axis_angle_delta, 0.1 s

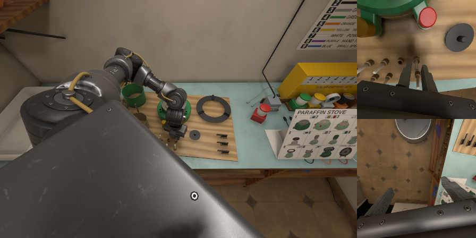R 375 -274 444, 0 0 -100, 48 88 0, 110. L 356 311 69, 0 0 -100, 35 -94 0, 22. Base. Head 43 56. Camera 102 49 781, 41 39 -83, 69 -73 0

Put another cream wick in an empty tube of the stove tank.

right position: 0.0 0.0 0.0
left position: 0.0 0.0 -0.3; rotation: -0.28 -0.90 -0.34 0.1; gripper: 0.0
base: 0.0 0.0 0.0
